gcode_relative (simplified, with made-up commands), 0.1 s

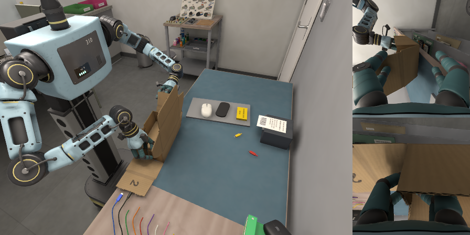R 399 -121 822, 34 1 -94, -3 100 0, 0, tips 18 -6 129, 19 9 127, -19 7 128, -19 -7 128. L 340 167 873, 1 -94 -34, -1 34 -94, 91, tips 19 54 131, 19 -54 131, -19 -53 131, -19 54 131. Base. Camera 724 -505 1467, -32 67 -67, 92 38 -6

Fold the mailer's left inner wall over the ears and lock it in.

T2 G91 G1 X8.8 Y-11.2 Z1.7 A0.0 B0.0 C-0.2 S91.7
